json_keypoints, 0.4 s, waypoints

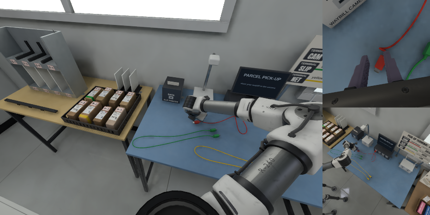R 809 -31 49, 50 -23 -84, -42 -91 0, 28. Base. Camera 249 24 627, 69 21 -69, 29 -96 0
{"arm": {"points": [748.7, -3.6, 148.9, 818.7, -9.3, 48.7, 798.6, -52.7, 48.5]}, "base": [0.0, 0.0, 0.000]}

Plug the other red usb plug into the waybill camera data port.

{"arm": {"points": [742.3, -35.9, 147.7, 809.0, -10.4, 48.4, 809.9, -58.2, 48.2]}, "base": [0.3, 0.0, 0.000]}
